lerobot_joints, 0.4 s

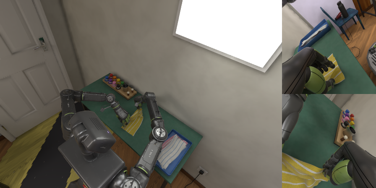R joints 85 -10 -80 44 97 -63 -33, 540 179 100, 0 -4 -100, 14 99 -4, 0, tips 14 35 123, 21 46 124, 5 46 125, -13 47 122, -28 49 109. L joints 70 69 -81 115 116 -54 -57, 371 181 55, 1 -15 -99, -1 99 -15, 25, tips 11 -26 122, 26 -65 129, 1 -68 128, -13 -66 122, -29 -67 110. Torso joints 332. Base. Camera -64 -327 1076, 54 43 -72, 66 -75 5
{"right_j1.pos": 85.0, "right_j2.pos": -10.2, "right_j3.pos": -80.4, "right_j4.pos": 43.8, "right_j5.pos": 96.8, "right_j6.pos": -63.3, "right_j7.pos": -32.7, "right_grip.pos": 0, "right_thumb_x.pos": 14.5, "right_thumb_y.pos": 34.6, "right_thumb_z.pos": 123.4, "right_index_x.pos": 20.7, "right_index_y.pos": 46.1, "right_index_z.pos": 124.1, "right_middle_x.pos": 5.2, "right_middle_y.pos": 45.5, "right_middle_z.pos": 124.6, "right_ring_x.pos": -12.7, "right_ring_y.pos": 47.4, "right_ring_z.pos": 122.0, "right_little_x.pos": -28.1, "right_little_y.pos": 49.0, "right_little_z.pos": 108.8, "left_j1.pos": 70.1, "left_j2.pos": 68.9, "left_j3.pos": -81.2, "left_j4.pos": 115.4, "left_j5.pos": 115.9, "left_j6.pos": -53.5, "left_j7.pos": -57.1, "left_grip.pos": 26, "left_thumb_x.pos": 10.8, "left_thumb_y.pos": -26.3, "left_thumb_z.pos": 121.9, "left_index_x.pos": 25.5, "left_index_y.pos": -64.9, "left_index_z.pos": 128.9, "left_middle_x.pos": 1.5, "left_middle_y.pos": -68.0, "left_middle_z.pos": 127.6, "left_ring_x.pos": -12.8, "left_ring_y.pos": -66.3, "left_ring_z.pos": 122.4, "left_little_x.pos": -28.6, "left_little_y.pos": -66.7, "left_little_z.pos": 110.0, "t1.pos": 332.0, "forward.pos": 0.0, "left.pos": 0.0, "turn_left.pos": 0.0}

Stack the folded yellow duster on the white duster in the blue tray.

{"right_j1.pos": 85.0, "right_j2.pos": -10.2, "right_j3.pos": -80.4, "right_j4.pos": 43.8, "right_j5.pos": 96.8, "right_j6.pos": -63.3, "right_j7.pos": -32.7, "right_grip.pos": 0, "right_thumb_x.pos": 17.3, "right_thumb_y.pos": 54.0, "right_thumb_z.pos": 116.1, "right_index_x.pos": 19.3, "right_index_y.pos": 35.0, "right_index_z.pos": 119.6, "right_middle_x.pos": 4.9, "right_middle_y.pos": 40.4, "right_middle_z.pos": 121.7, "right_ring_x.pos": -12.7, "right_ring_y.pos": 47.7, "right_ring_z.pos": 122.0, "right_little_x.pos": -27.5, "right_little_y.pos": 49.4, "right_little_z.pos": 108.7, "left_j1.pos": 66.4, "left_j2.pos": 70.9, "left_j3.pos": -78.7, "left_j4.pos": 112.2, "left_j5.pos": 124.9, "left_j6.pos": -52.7, "left_j7.pos": -66.7, "left_grip.pos": 40, "left_thumb_x.pos": 13.4, "left_thumb_y.pos": -20.4, "left_thumb_z.pos": 123.3, "left_index_x.pos": 22.5, "left_index_y.pos": -74.0, "left_index_z.pos": 126.3, "left_middle_x.pos": 2.4, "left_middle_y.pos": -73.3, "left_middle_z.pos": 126.5, "left_ring_x.pos": -12.8, "left_ring_y.pos": -72.8, "left_ring_z.pos": 121.4, "left_little_x.pos": -27.3, "left_little_y.pos": -74.0, "left_little_z.pos": 109.2, "t1.pos": 332.0, "forward.pos": 0.0, "left.pos": 0.1, "turn_left.pos": 0.0}
